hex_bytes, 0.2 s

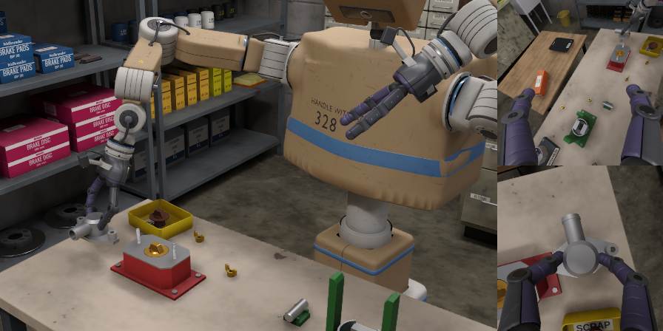R -331 629 1160, -34 91 -26, -60 1 80, 43, tips 0 -29 145, 0 31 146. L 161 307 873, -78 62 -5, 10 20 97, 126, tips 0 75 146, 0 -74 147. Base. Camera 1526, 0 40 92, 100 -1 0

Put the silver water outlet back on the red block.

7CB61F656800800800C628008008008008008007FD7FD7FE800800800000800800800800800800800800800
